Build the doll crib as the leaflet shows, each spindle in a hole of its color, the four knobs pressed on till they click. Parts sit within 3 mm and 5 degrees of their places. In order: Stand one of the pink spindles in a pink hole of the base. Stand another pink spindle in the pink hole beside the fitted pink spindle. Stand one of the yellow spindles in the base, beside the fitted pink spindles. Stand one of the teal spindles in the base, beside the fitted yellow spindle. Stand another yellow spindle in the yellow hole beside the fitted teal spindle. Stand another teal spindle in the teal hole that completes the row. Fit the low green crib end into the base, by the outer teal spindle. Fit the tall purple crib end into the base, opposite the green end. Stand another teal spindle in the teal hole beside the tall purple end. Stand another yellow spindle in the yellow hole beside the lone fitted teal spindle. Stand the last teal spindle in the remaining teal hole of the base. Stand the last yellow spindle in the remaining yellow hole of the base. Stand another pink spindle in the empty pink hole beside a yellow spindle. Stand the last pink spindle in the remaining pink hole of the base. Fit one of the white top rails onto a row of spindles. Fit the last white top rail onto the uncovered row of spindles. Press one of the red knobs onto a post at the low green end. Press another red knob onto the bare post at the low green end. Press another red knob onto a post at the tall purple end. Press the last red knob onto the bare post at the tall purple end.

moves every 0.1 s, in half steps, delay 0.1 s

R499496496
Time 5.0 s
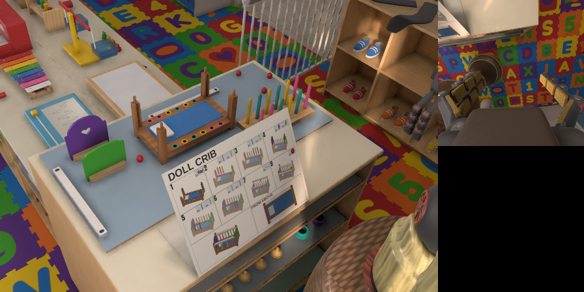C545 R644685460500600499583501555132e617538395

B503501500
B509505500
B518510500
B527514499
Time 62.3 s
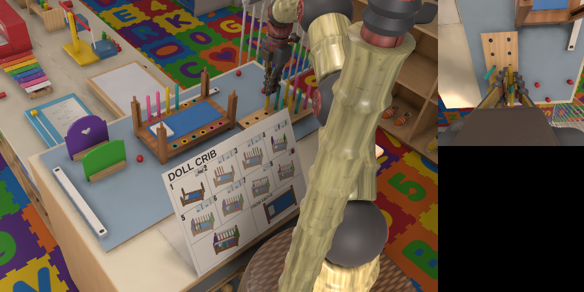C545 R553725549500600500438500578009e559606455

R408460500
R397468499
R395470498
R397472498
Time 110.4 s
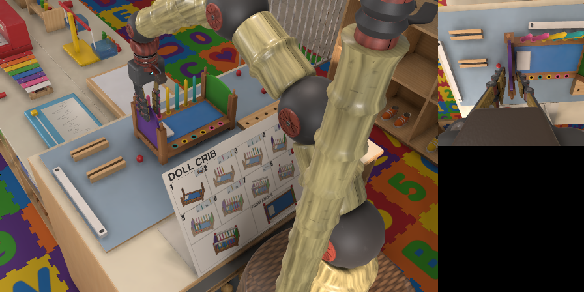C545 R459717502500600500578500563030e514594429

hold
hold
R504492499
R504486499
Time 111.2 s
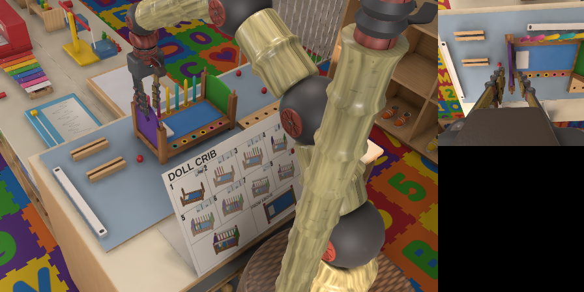C545 R459710502500600500578500563030e515591427

R502466499
R502478499
R502488499
hold
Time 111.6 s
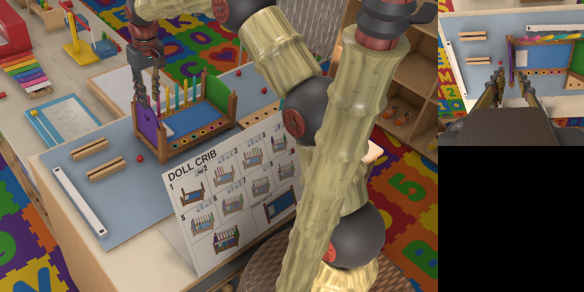C545 R459704502500600500578500563030e516589426

hold
hold
B501495500
B502485500
B503473500
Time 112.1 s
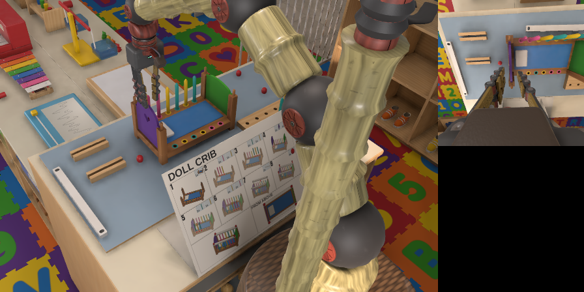C545 R459704502500600500578499563030e517588426

B504462500
B505452501
B506444501
B506439500
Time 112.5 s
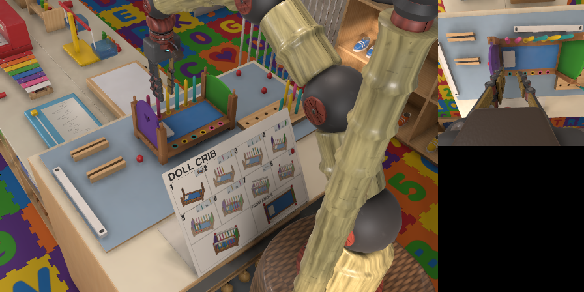C545 R472704513500600500578500563030e529588436

B506436500
B507436500
B507439501
B506444501
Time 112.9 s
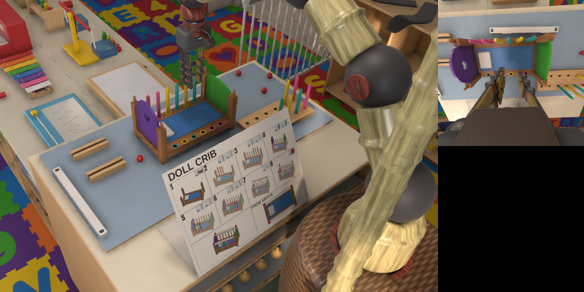C545 R493704529500600500578500563030e550588453

B505452500
B504461500
B503472500
B501485500
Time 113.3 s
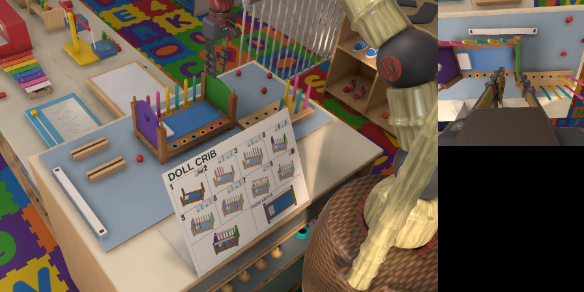C545 R510704543500600500578500563030e567588466

hold
hold
hold
hold
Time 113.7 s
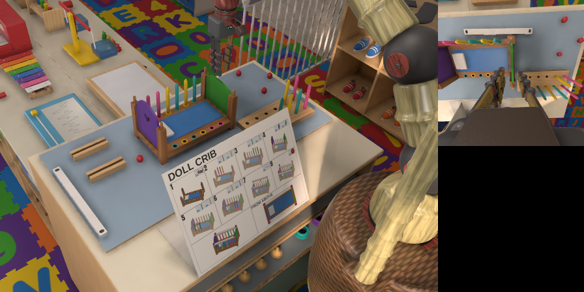C545 R512704545500600500578500563030e570588469

hold
R506486500500498500500
R508476497500496500500
R515476494500488500500
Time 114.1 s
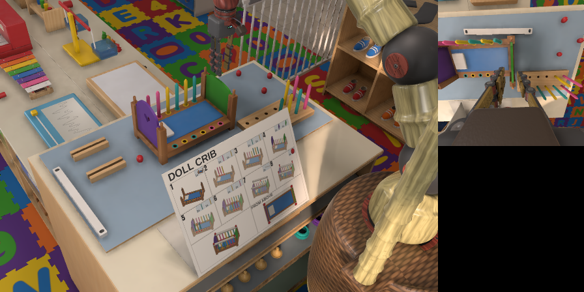C545 R512703545500600500577500563030e570588469

R526486495500480500500
R536494493500474500500
R540498494500468500500
R542502493500464500500
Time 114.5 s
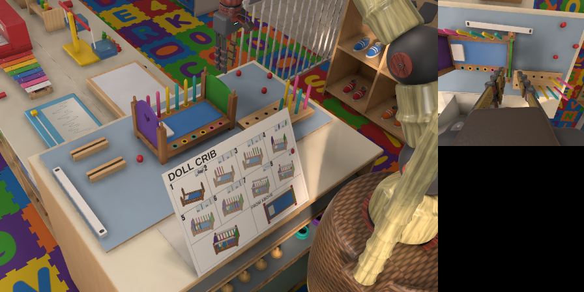C545 R517700544500600500568500573030e573585467

R543504495500464500500
R544508492500464500500
R544508492500464500500
R544510492500464500500
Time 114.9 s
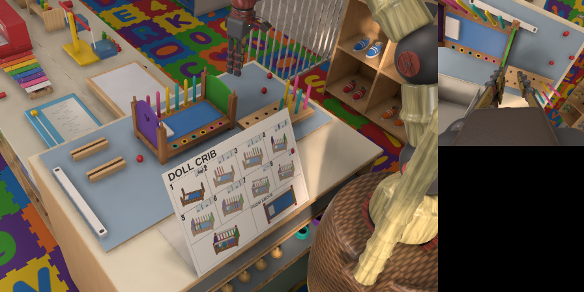C545 R525702543500600500546500589030e578582465

R542510493500466500500
R544510492500466500500
R544510492500464500500
R542512493501464497500
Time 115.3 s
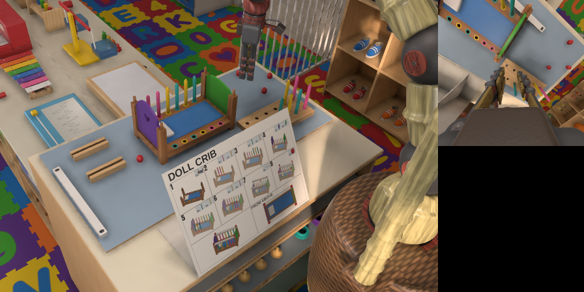C545 R534705541500600500521500598030e582580464

R542512493501464497500
R542512493500464500500
R544514492500466500500
R544514492500466500500
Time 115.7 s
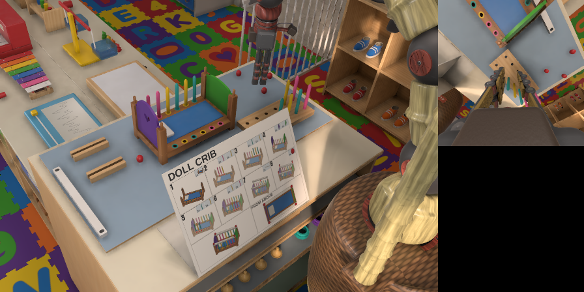C545 R543708540500600500493500600030e586579464

R544514492500464500500
R542514493500464500500
R542516493499464498500
R542520493502464499500
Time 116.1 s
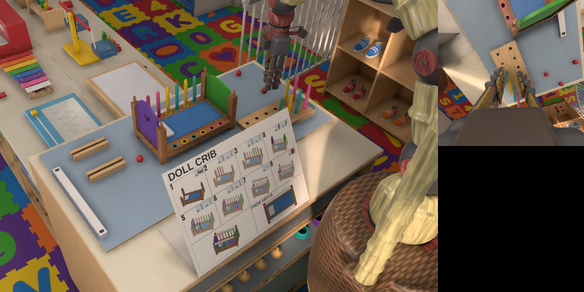C545 R552712539500600500467500594030e590578464

R540524492502466499500
R538526492500470500500
R530532493499476498500
R519548495499484498500
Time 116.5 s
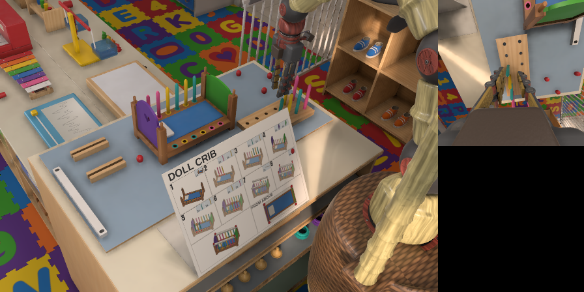C545 R561717537500600500444500583030e593578465

R509560497500492500500
R504562499
R502554499
R501536497
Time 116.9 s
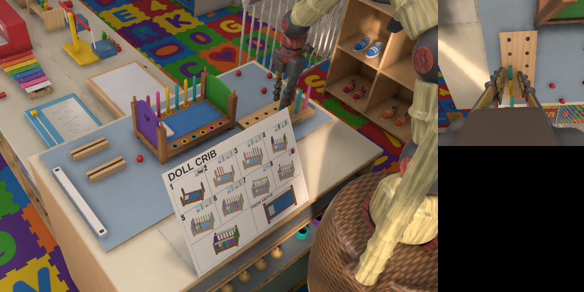C545 R563730537500600499437501578030e591584470

R501520497
R501506497
hold
hold
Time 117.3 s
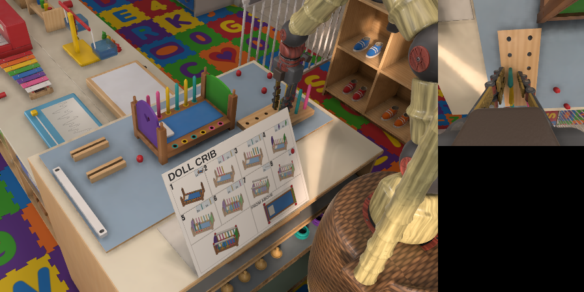C545 R564736537500600500438500578030e590587473

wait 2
R499498498
hold
R499496498
R500496500
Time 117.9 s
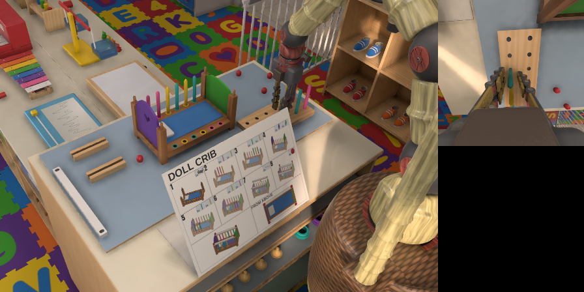C545 R563736537500600500438500578030e590588473

hold
hold
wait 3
R506496500500500500494
R509496501500500500470
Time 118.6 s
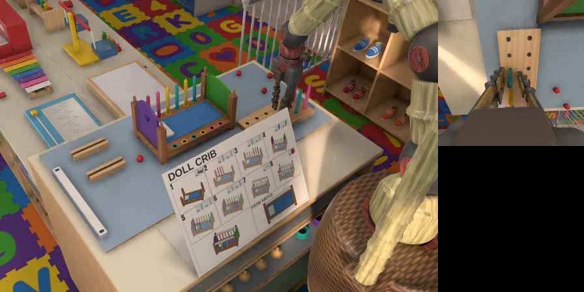C545 R563736537500600500438500578030e590588473

hold
R504498499
hold
hold
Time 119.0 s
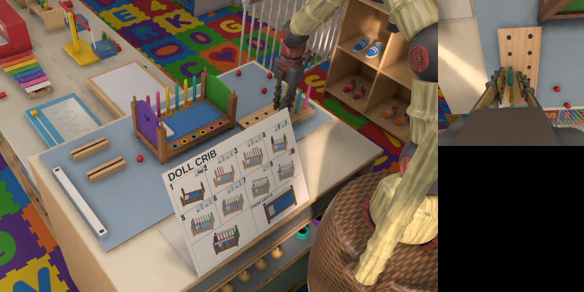C545 R564736537500600500438500578025e591588473

hold
hold
hold
hold
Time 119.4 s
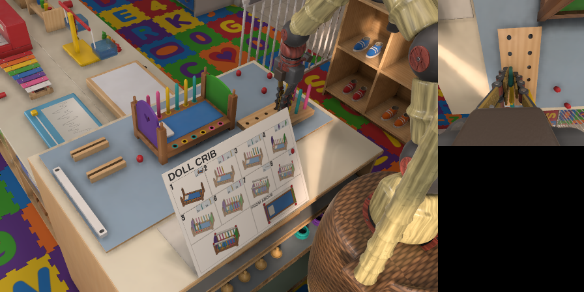C545 R564736537500600500438500578009e591588473

hold
R502494499
R502484499
R499472498
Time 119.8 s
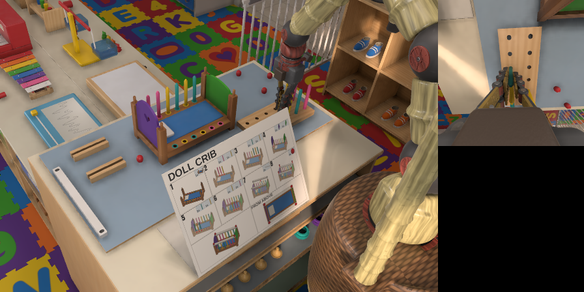C545 R564736537500600500438500578009e591588473

R499456496
R491446493
R468442484
R443442472
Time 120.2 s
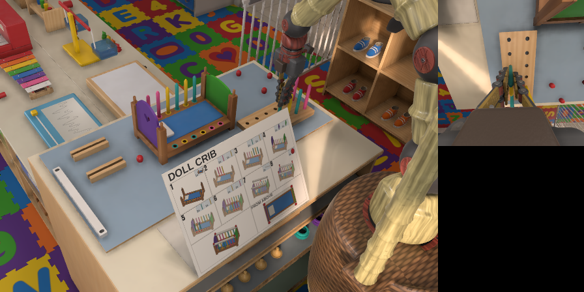C545 R563727537500600500438500578009e592583469

R420452461
R407460456
R402468453
R402474455
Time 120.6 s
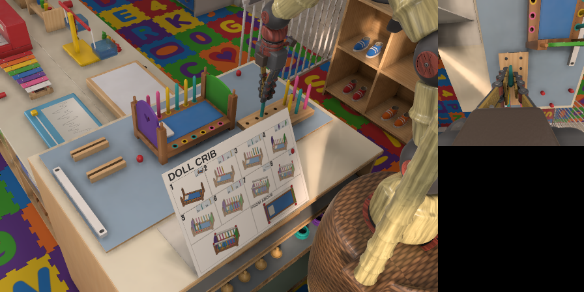C545 R545717528501600500438500578009e586578461

R404480452
R404482452
R402484453
R402488453
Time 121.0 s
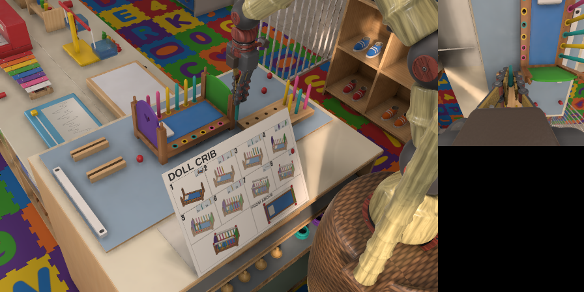C545 R523713518501600500438500578009e577578456

R402492455
R402494455
R402496455
R404498452
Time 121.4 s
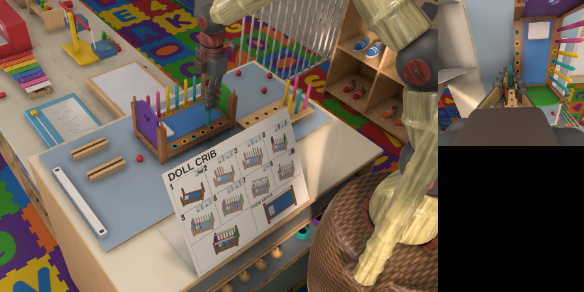C545 R501712508501600500438501578009e566581452

R409504455
R419508460
R438514470
R456518480
